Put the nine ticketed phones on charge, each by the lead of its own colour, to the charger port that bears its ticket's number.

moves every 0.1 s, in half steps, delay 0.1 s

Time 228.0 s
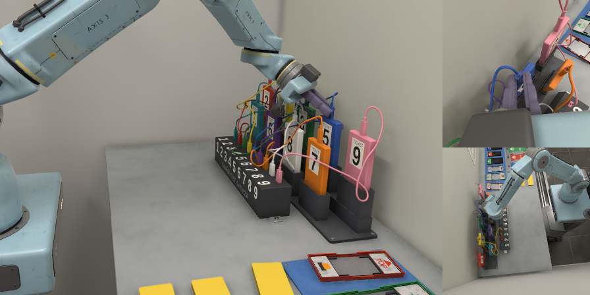C518 R560553475572557460451500413010e481483439

hold
hold
R502500502502500502510
R502498506
hold
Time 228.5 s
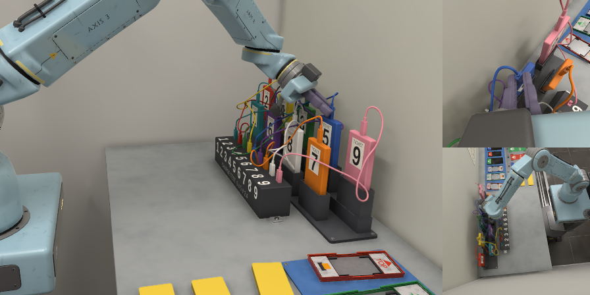C518 R560553475571558460451500413011e481483439

hold
hold
hold
hold
R486490506502500504500
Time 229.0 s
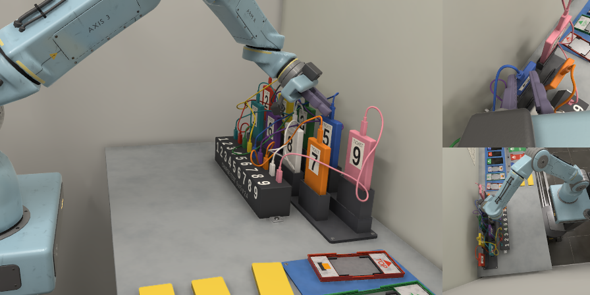C518 R561553476571559461451500413020e481483439

R470478516504500508500
R450462526506500514500
R434458530508496518500
R420466516508488516500e464450466
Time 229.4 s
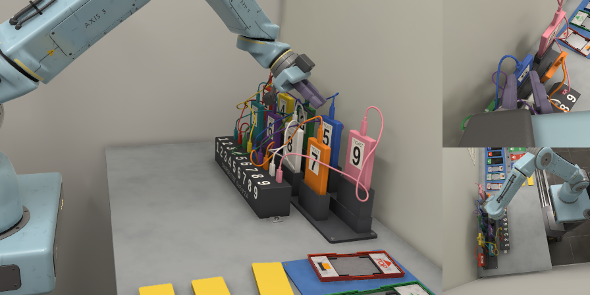C518 R554548479567564462451500413020e478479439

R410480500506478510500e460444450
R404496492502470506500e456444450
R400508492500466504540
R402518494500466504540
